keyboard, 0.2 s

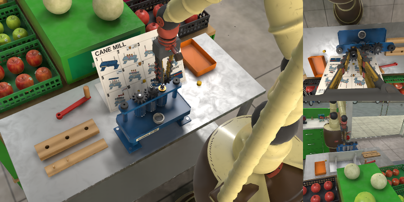R 80 942 840, 1 100 0, -86 0 -52, 26. Base. Camera 1233, 3 80 60, 100 -3 0

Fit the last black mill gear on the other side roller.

> a2 f14 s1 x25
